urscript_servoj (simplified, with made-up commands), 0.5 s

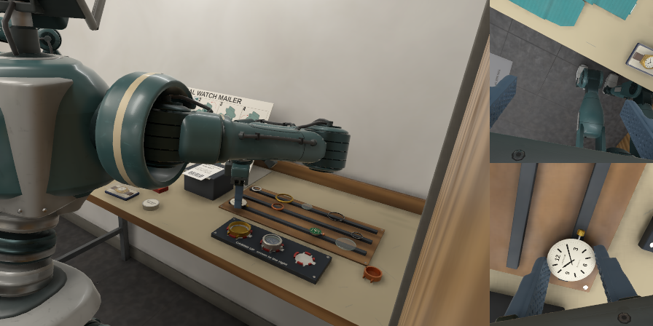R joints 78 53 -91 106 80 -81 128, 436 -237 28, 0 1 -100, -96 -27 0, 47. L joints -19 120 30 125 -63 80 -134, 342 293 224, 0 0 -100, 0 -100 0, 110. Torso joints 373. Base. Camera -388 -502 486, 89 27 -37, 32 -95 7
right: servoj([1.3578, 0.9334, -1.5969, 1.8583, 1.3988, -1.4155, 2.2374])
right: rq_move(145)
left: servoj([-0.3391, 2.0970, 0.5172, 2.1856, -1.0926, 1.3898, -2.3473])
left: rq_move(0)
set_torso([0.373])
set_base([0.000, 0.000, 0.0000])

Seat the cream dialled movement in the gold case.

right: servoj([1.3666, 1.1176, -1.5673, 2.1030, 1.4079, -1.4573, 2.2919])
right: rq_move(153)
